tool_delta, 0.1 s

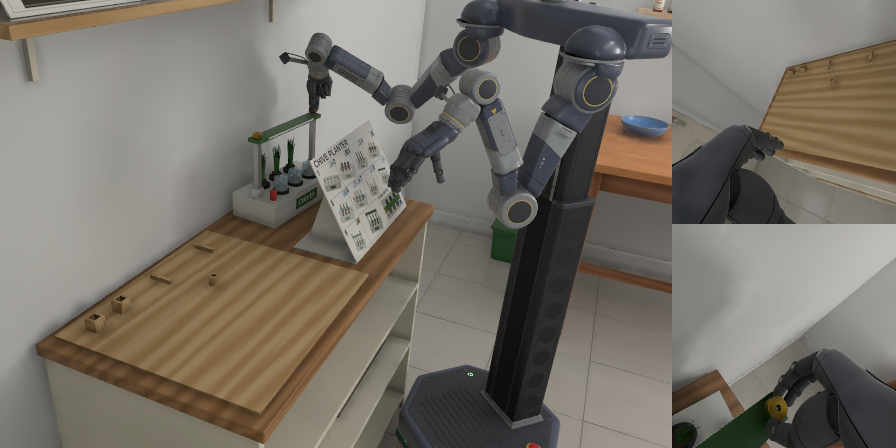R -43 556 1937, 0 100 0, 3 0 100, 21, tips 15 29 124, 23 66 125, 6 64 125, -10 42 56, -22 42 51. L 203 510 1251, 0 100 0, 93 0 36, 96, tips 15 12 123, 21 -106 124, 4 -106 125, -13 -107 122, -28 -104 102. Base. Camera 835, 2 45 89, 100 -5 0

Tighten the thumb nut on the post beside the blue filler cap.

R500500499500500468504t500498500i500503500m500503500r500500501l501499501 L500500500500500500500 B500500500
